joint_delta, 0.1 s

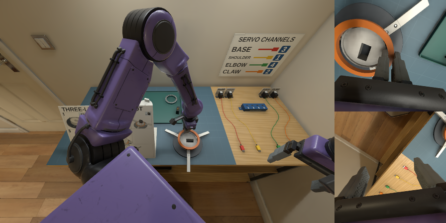R joints 148 42 53 119 100 94 -149, 398 -147 1116, 0 0 -100, 0 100 0, 94. L joints 136 7 9 116 -23 -27 1, 433 211 866, 0 0 -100, 59 81 0, 12. Torso joints 770. Base. Head 43 52. Camera 105 51 1479, 45 42 -79, 68 -73 0

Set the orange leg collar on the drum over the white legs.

L499499500501499503500489 B500500500 E500500
